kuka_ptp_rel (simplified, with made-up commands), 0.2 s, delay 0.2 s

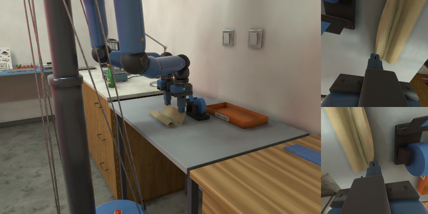R joints -28 -3 92 0 -89 -61, 376 -57 59, 0 0 -100, 100 -1 0, 2. L joints -22 -5 94 0 -89 -69, 380 93 60, 1 0 -100, -100 2 -1, 2. Torso joints 845. Base. Camera -231 -1085 426, 42 86 -28, 90 -44 -2

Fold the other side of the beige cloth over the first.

R: PTP_REL {A1 -3.37, A2 -4.42, A3 5.42, A4 -0.81, A5 0.36, A6 3.33}
R: GRIP(1.7)
L: PTP_REL {A1 -2.92, A2 -4.97, A3 5.69, A4 -0.84, A5 0.98, A6 2.87}
L: GRIP(1.4)
